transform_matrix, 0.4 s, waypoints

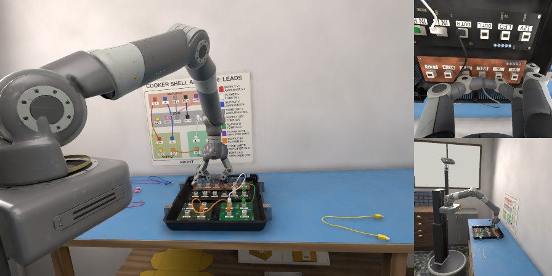R 719 45 54, -1 4 -100, -37 93 4, 0, tips 0 -11 157, 30 98 176, 0 7 160, -30 99 174. Base. Camera -128 -424 437, 85 50 -19, 49 -87 -8
matrix: -0.928 -0.372 -0.007 0.719 -0.372 0.927 0.036 0.045 -0.007 0.036 -0.999 0.054; gripper: 0.000; thumb: 0.000 -0.011 0.157; index: 0.030 0.098 0.176; middle: 0.000 0.007 0.160; ring: -0.030 0.099 0.174
base: 0.000 0.000 0.000

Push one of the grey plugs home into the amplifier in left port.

matrix: -0.928 -0.372 -0.007 0.719 -0.372 0.927 0.036 0.044 -0.007 0.036 -0.999 0.058; gripper: 0.013; thumb: 0.000 -0.019 0.157; index: 0.030 0.121 0.160; middle: 0.000 0.018 0.160; ring: -0.030 0.124 0.158
